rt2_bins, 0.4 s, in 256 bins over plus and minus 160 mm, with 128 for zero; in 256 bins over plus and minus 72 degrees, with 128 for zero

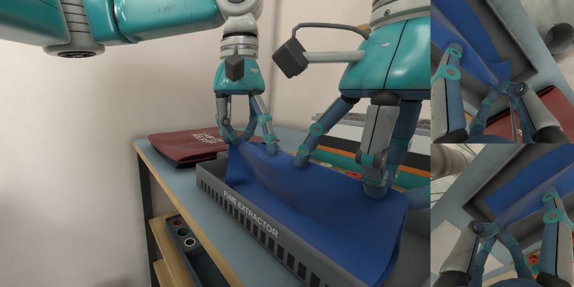R 370 46 95, 0 1 -100, 96 -27 0, 0, tips 0 -8 121, 76 0 122, 0 3 118, -22 0 123. L 433 239 94, -1 -1 -100, -96 27 1, 0, tips 0 -1 121, 76 0 122, 0 -14 121, -23 0 124. Base. Head 39 15. Camera 151 59 175, 75 61 -26, 63 -78 0

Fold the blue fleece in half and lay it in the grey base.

0 134 126 123 128 128 128 255 128 128 128 128 128 128 128 128 128 128 128 128 134 126 123 128 128 128 255 128 128 128 128 128 128 128 128 128 128 128 128 128 128 128 128 128
